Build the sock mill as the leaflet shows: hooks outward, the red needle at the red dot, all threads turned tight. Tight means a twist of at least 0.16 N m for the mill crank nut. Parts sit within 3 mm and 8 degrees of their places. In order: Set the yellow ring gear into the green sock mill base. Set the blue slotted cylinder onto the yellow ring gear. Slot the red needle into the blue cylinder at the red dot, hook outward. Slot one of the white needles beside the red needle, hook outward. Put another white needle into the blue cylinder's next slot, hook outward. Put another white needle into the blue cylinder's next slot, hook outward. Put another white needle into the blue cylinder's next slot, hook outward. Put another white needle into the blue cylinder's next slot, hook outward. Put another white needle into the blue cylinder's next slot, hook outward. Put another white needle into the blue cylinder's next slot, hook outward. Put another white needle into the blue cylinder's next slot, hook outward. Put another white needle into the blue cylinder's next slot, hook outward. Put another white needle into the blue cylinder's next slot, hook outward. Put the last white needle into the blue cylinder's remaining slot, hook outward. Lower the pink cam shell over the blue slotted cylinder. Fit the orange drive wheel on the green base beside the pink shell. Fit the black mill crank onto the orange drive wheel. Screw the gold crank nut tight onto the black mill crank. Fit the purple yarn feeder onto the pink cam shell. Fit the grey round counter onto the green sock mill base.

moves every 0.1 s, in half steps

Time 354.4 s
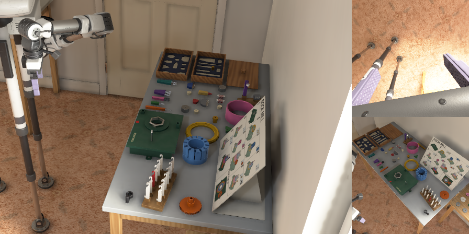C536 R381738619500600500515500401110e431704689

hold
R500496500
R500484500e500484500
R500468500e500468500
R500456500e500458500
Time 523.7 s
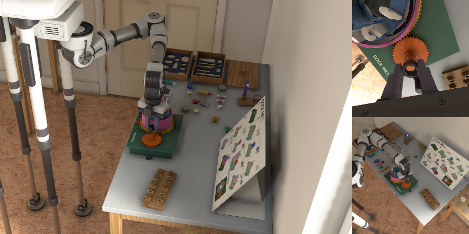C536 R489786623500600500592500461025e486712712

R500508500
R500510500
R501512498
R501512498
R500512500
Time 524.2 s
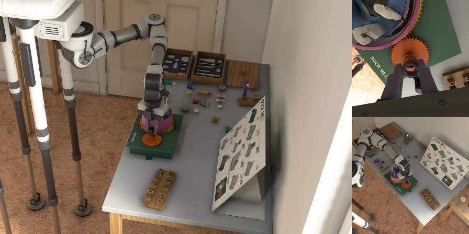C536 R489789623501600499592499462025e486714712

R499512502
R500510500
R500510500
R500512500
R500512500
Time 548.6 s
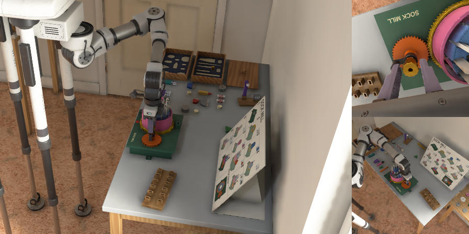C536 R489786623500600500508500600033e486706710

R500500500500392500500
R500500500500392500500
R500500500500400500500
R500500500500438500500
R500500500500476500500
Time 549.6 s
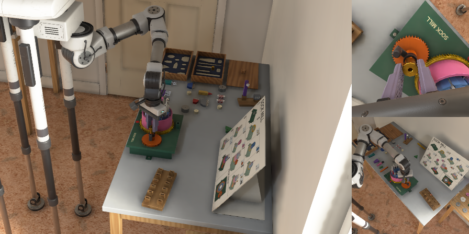C536 R489786623500600500427500569024e485704709

hold
hold
R500500500500508500500
R500500500500546500500
R500500500500586500500
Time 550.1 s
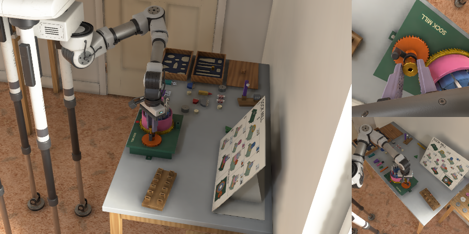C536 R489786623500600500445500584024e485704709

R500500500500604500500
R500500500500606500500
R500500500500608500500e500514506
R500500500500608500500
R500500500500608500500
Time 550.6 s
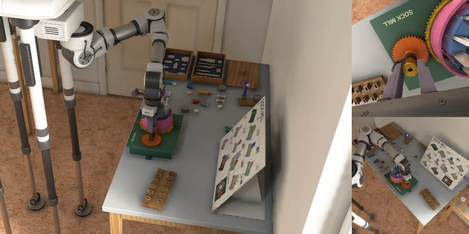C536 R489786623500600500541500591024e486707710

R500500500500608500500
R500500500500608500500
R500500500500608500500
R500500500500608500500
R498500499500608500500
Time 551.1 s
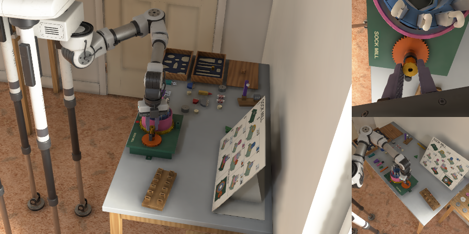C536 R489786623500600500599500514024e486708710

R498500499500608500500
R498500499500608500500
R498500499498608499500
R498500499498608499500
R498500499500608500500
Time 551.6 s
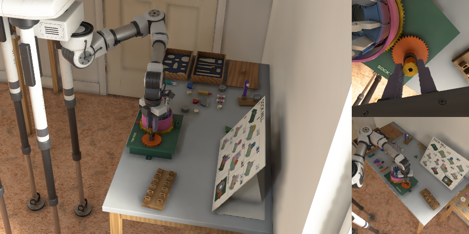C536 R489786623500600500565500424024e486708710

R498500499500608500500
R498500499498608499500e499510504
R498498499500608500500
R498498499500608500500
R497498500500608500500
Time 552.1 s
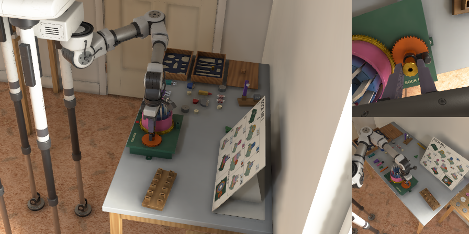C536 R489786623500600500481500402024e486710711

R497498500500608500500
R497498500500608500500
R497498500500608500500
R497498500500600500500
R499498502500564500500
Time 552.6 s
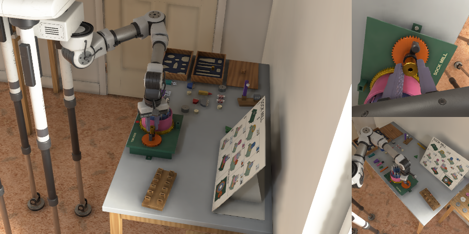C536 R489786622500600500405500467024e486710711

hold
hold
hold
R499498502500500500510
R499498502500500500509
hold
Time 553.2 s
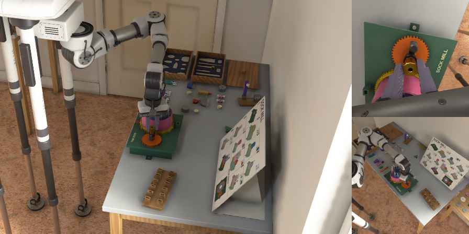C536 R489786622500600500404500472024e486710711

hold
R500500500
hold
R500500500500474500500
R500500500500432500500
R500500500500404500500e500506503
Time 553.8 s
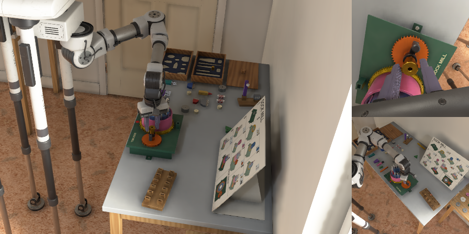C536 R489786623500600500409500458033e486710711

R500500500500394500500
R500500500500392500500
R500500500500392500500
R500500500500392500500
R500500500500392500500
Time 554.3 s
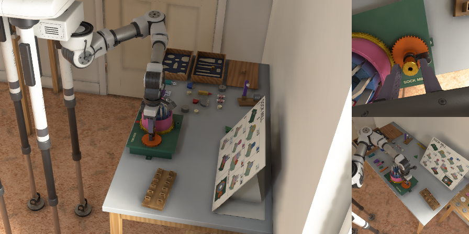C536 R489786623500600500495500400033e486710711

R500500500500392500500
R500500500499392502500
R500500500499392502500
R500500500500392500500
R500500500500392500500
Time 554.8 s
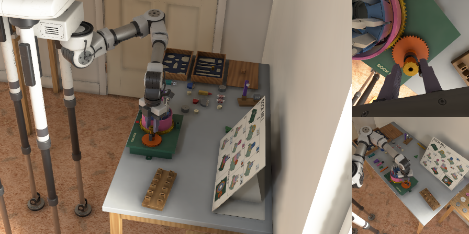C536 R489786623500600500582500442033e486708710

R500500500500392500500e500502500
R500500500500392500500
R500500500500392500500
R500500500500392500500
R500500500500392500500
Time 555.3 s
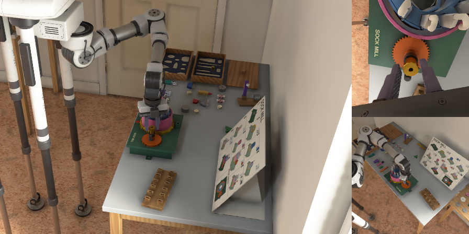C536 R489786623500600500596500529033e486708710

R500500500500392500500
R500500500500394500500
R500500500500394500500
R500500500500392500500
R500500500500392500500
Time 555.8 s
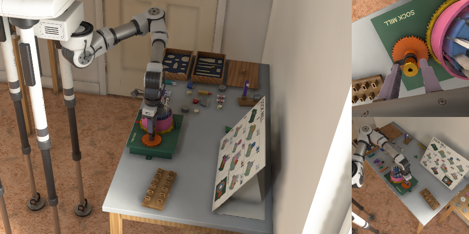C536 R489786623500600500527500596033e486706710

R500500500500392500500e500500500
R500500500500392500500
R500500500500392500500
R500498500500416500500
R500500500500458500500
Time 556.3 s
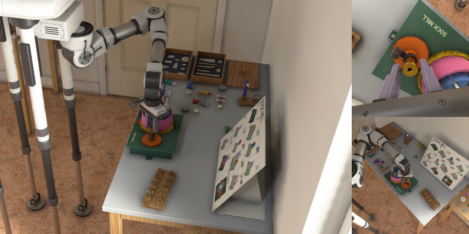C536 R489786623500600500431500572033e486704709

R500500500
hold
R500500500500502500467
hold
hold
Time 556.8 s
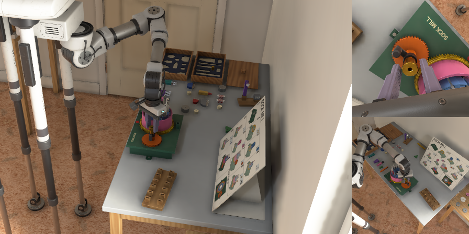C536 R489786623500600500427500569028e486704709

hold
hold
hold
R498500499500524500500
R498500499500566500500
R498500499500596500500
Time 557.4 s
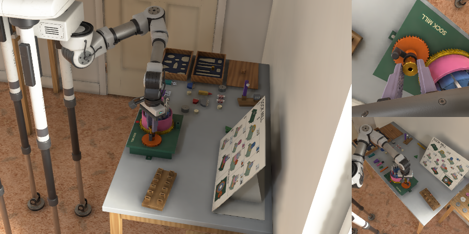C536 R489786623500600500444500583024e486705709

R500500500500608500500
R500500500500610500500
R500500500500608500500e500512503
R498500499500608500500
R498500499500608500500
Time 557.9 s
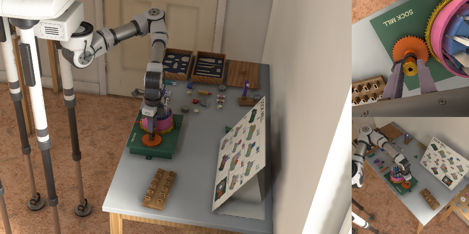C536 R489786623500600500540500592024e486707710

R500500500500608500500
R500500500500608500500
R500500500500608500500
R500500500500608500500
R498500499500608500500
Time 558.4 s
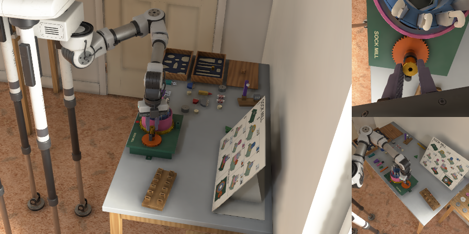C536 R489786623500600500599500515024e486708710

R500500500500608500500
R500498500500608500500
R500498500498608499500
R500498500498608499500
R500498500500608500500e501510498
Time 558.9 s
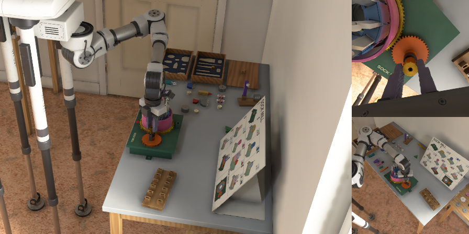C536 R489786623500600500573500431024e486708711

R500498500501608498500
R500498500498608499500
R500498500500608500500
R500498500500608500500
R500498500500608500500
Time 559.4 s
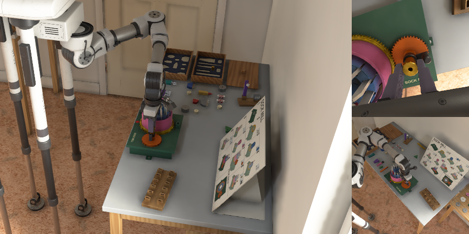C536 R489786623500600500471500404024e486710711

R500498500498608499500
R500498500498608499500
R500498500501608498500
R500498500501584498500
R500498500500542500500
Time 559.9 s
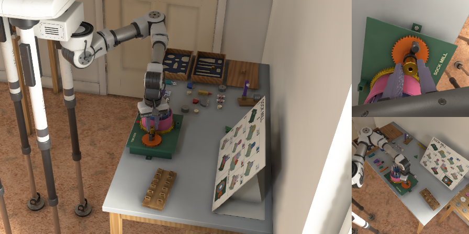C536 R489786623500600500407500462024e486710711

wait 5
R498496499
hold
hold
R500496500500500500510
R500496500500500500509
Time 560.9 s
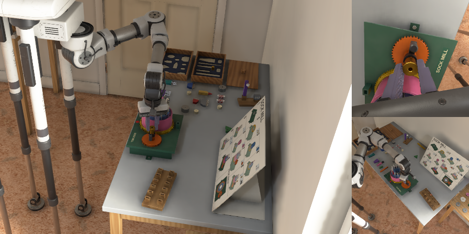C536 R489786623500600500404500472024e486710711

hold
R499498502
R499500502500478500500
R500500500500436500500
R500500500500408500500
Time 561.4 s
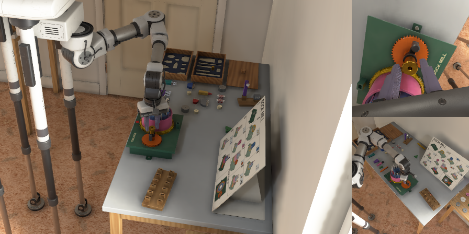C536 R489786623500600500412500452033e486710711

R500502500500400500500e500504503
R500500500500398500500
R500500500500398500500
R500500500500398500500
R500500500499398502500
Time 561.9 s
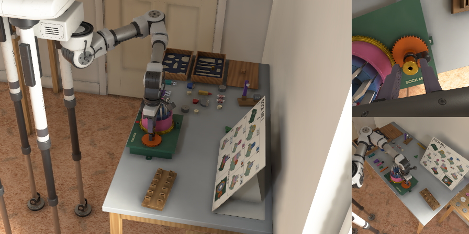C536 R489786623500600500478500402033e486709711

R500500500499398502500
R500500500500398500500
R500500500500398500500
R500500500500398500500e500502500
R500500500500398500500
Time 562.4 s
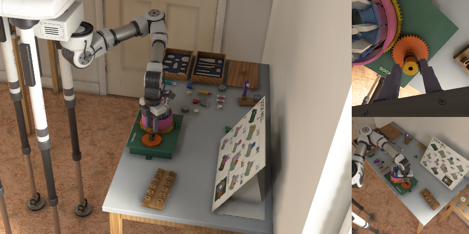C536 R489786623500600500574500433033e486708711

R500500500500398500500
R500500500500398500500
R500500500500398500500
R500500500500398500500
R500500500500398500500
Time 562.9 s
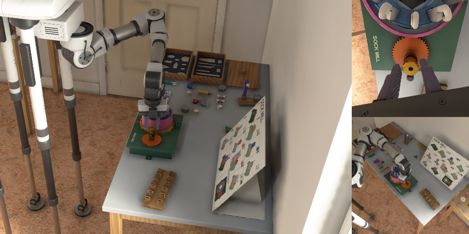C536 R489786623500600500598500521033e486707710

R500500500499398502500
R500500500499398502500
R500500500500398500500e500500500
R500500500500400500500
R498500499500422500500
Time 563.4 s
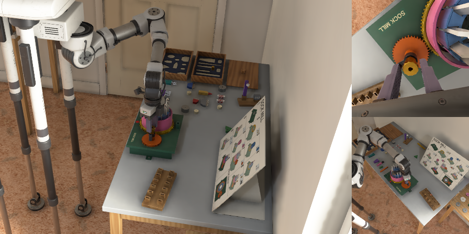C536 R489786623500600500540500592033e485706710

R500500500500462500500
R500500500500490500500
hold
R500500500500500500467
hold
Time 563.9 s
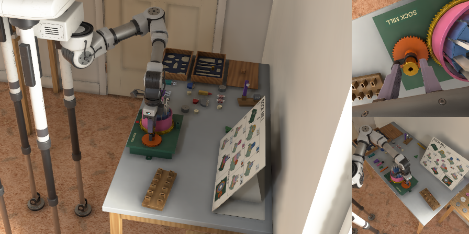C536 R489786623500600500523500597033e485706710

hold
hold
hold
hold
R500500500500524500500
R500500500500568500500
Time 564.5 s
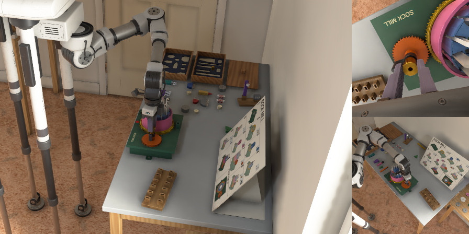C536 R489786623500600500536500593024e485706710

R500500500500598500500
R500500500500608500500
R500500500500608500500
R498500499500608500500
R498500499498608499500
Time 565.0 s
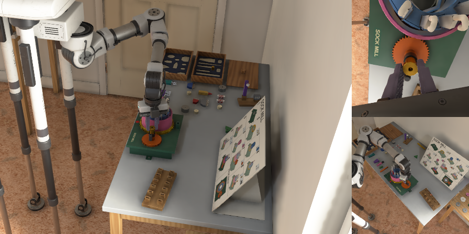C536 R489786623500600500595500530024e486707710

R498500499498610499500
R498500499500610500500
R498500499501608498500
R498500499500608500500
R498500499500610500500
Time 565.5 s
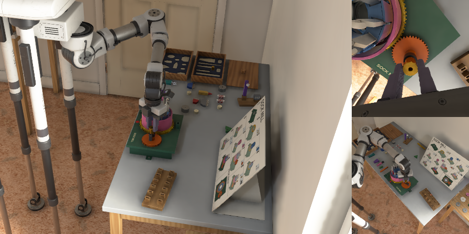C536 R489786623500600500569500427024e486708710

R498500499500610500500e502512501
R498498499500608500500
R497498500500608500500
R497498500500610500500
R497498500500602500500
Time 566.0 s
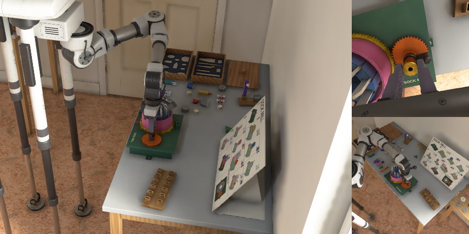C536 R489786623500600500475500403024e486710711

R497498500500588500500
R497498500500574500500
R497498500500560500500
R497498500500550500500
R497498500500542500500
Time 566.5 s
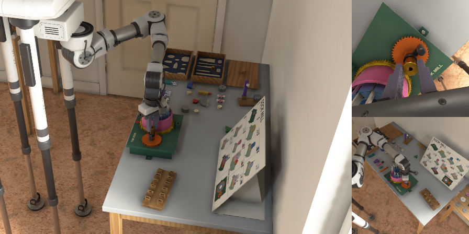C536 R489786622500600500425500434024e486710711

R497498500500536500500
R499498502500532500500
R499498502500526500500
R499498502500518500500
R497498500500512500500
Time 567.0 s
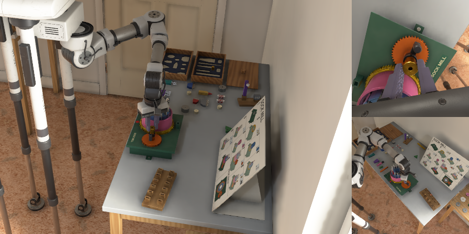C536 R489786623500600500412500452024e486710711

R498498499500508500500
R498498499500508500500
R500498500500510500500
R500498500500510500500
R498498499500508500500
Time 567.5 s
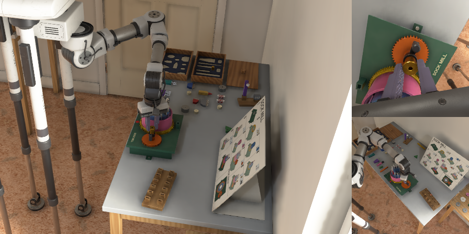C536 R489786623500600500409500458024e486710711

R498498499500506500500
R498498499500508500500
R498498499500508500500
R498498499500508500500
R498498499500510500500
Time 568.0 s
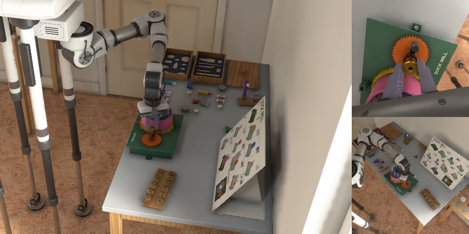C536 R489786623500600500406500465024e486710711

R498498499500514500500
R498500499499514502500
hold
hold
R499500502500502500510
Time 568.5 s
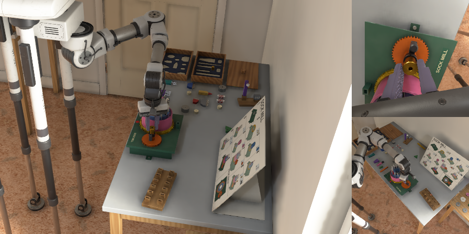C536 R489786623500600500404500471024e486710711

R499500502500502500508
hold
hold
R500500500500494500500
R501500498500460500500
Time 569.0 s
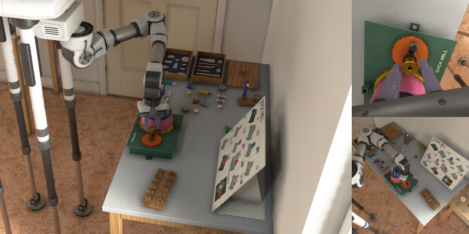C536 R489786623500600500405500470032e486710711

R501500498500426500500
R500500500500410500500e501504498
R500500500500408500500
R500500500499406502500
R500500500499412502500
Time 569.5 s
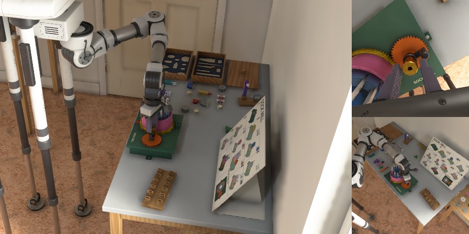C536 R489786622500600500454500411032e486710711

R500498500500446500500
R500500500500480500500
hold
R500500500500500500467
hold
hold
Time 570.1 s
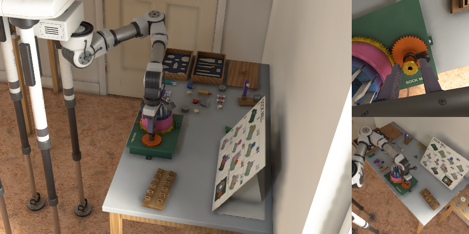C536 R489786622500600500477500403032e486710711

hold
hold
hold
R500500500500502500500
R500500500500512500500
R500500500500526500500
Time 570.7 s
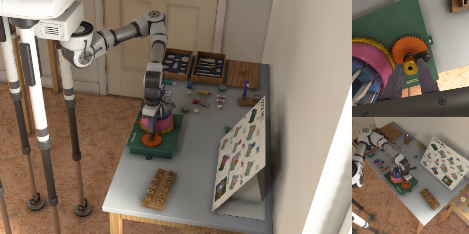C536 R489786623500600500476500403024e486710711

R500500500500548500500
R500500500500564500500
R500500500500564500500
R500500500500556500500
R500500500500548500500
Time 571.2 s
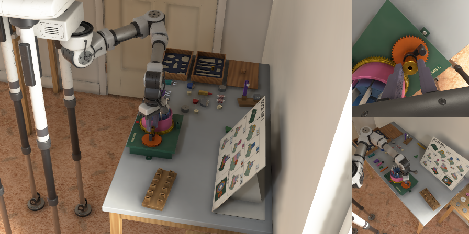C536 R489786623500600500434500425025e486710711

R500500500500540500500
R500500500500534500500
R498500499500530500500
R498500499500526500500
R498500499500524500500
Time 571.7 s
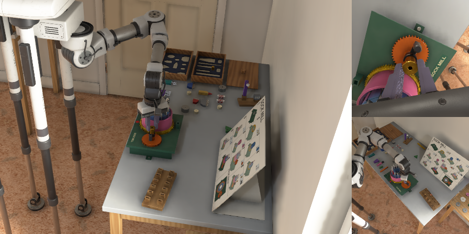C536 R489786623500600500413500451024e486710711

R498500499500522500500
R498500499500520500500
R498500499500516500500
R498500499500510500500
R498500499499508502500
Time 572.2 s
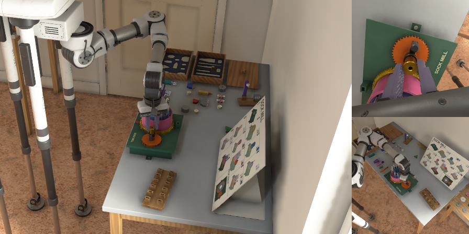C536 R489786623500600500406500466024e486710711

R498500499499506502500
R498500499500506500500
R498500499500506500500
hold
R499500502500502500500
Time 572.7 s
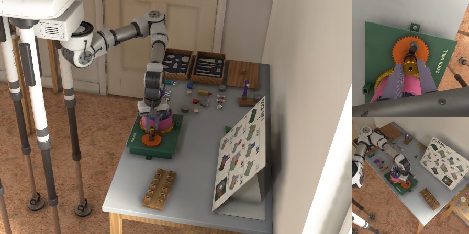C536 R489786623500600500404500471024e486710711

hold
hold
R498500499500500500510
R498500499500500500508
hold
hold
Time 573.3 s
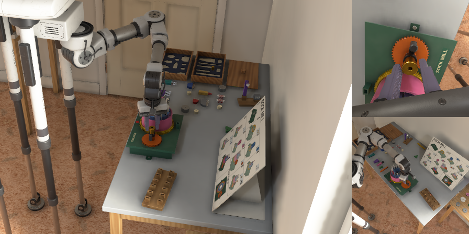C536 R489786622500600500404500471031e486710711

hold
hold
R502500501500480500500
R502500501500442500500
R500500500499416502500e499504502
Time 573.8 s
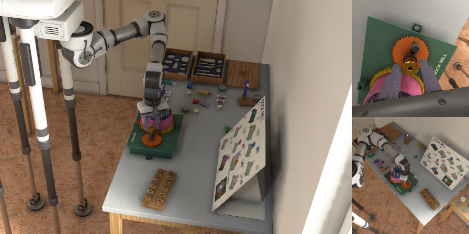C536 R489786622500600500408500461032e486710711

R500500500499408502500
R500500500500408500500
R500500500500406500500
R500500500500428500500
R500500500500464500500
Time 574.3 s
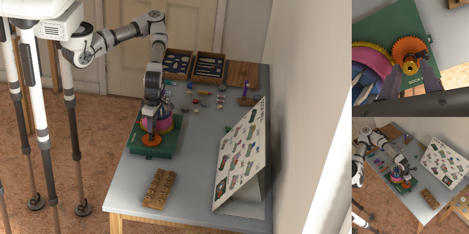C536 R489786622500600500468500405032e486709711

hold
hold
R500500500500502500467
hold
hold
hold
